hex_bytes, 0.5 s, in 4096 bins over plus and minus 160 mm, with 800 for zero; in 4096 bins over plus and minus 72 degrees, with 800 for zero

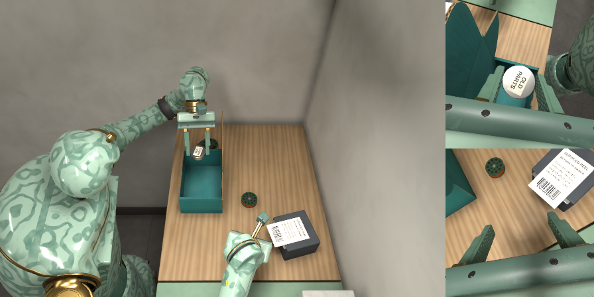R 89 848 404, 18 81 56, 95 1 -32, 84. L -71 736 641, 4 78 -63, -100 1 -5, 48. Base. Camera 986, 1 75 66, 100 -1 0

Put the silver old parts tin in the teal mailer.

8008008008008008003C56048F0C9279878F85FA5E800800800
